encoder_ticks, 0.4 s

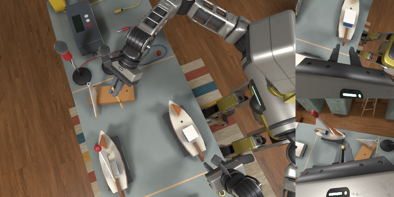R joints 112 39 -86 83 -85 68 16, 590 -130 262, 57 37 -74, 53 -85 -2, 7. L joints 60 61 -26 131 -71 97 -8, 324 176 157, 12 -49 -86, -97 -23 -1, 30. Torso joints 318. Base. Camera 513 203 1034, -4 -34 -94, -97 25 -5
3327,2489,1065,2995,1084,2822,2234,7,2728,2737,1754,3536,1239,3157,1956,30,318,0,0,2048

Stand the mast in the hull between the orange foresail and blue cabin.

3334,2451,1116,3073,1145,2836,2209,0,2727,2737,1755,3537,1239,3156,1956,30,318,0,0,2048
